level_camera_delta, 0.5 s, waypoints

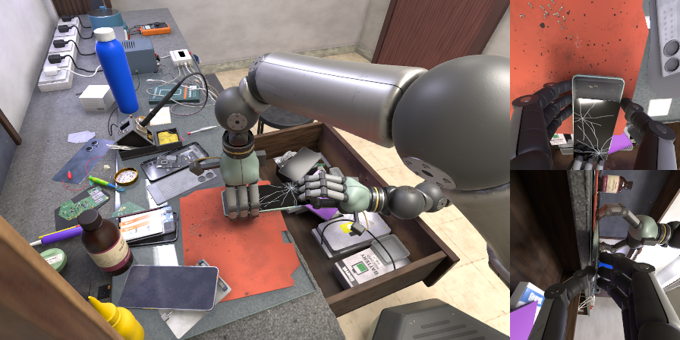R 126 506 442, -99 2 11, -3 -99 -14, 2, tips 0 -8 145, 23 14 144, 0 11 144, -23 8 147. L -24 495 413, 0 100 0, -19 0 98, 73, tips 0 48 145, 23 -42 146, 0 -43 146, -23 -42 146. Camera 514, 2 70 72, 100 -2 0

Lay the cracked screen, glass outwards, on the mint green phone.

R503500501500500500543t500478499i500523502m500524503r500522499 L500501500500500501498t500498500i500500501m500501500r500500501
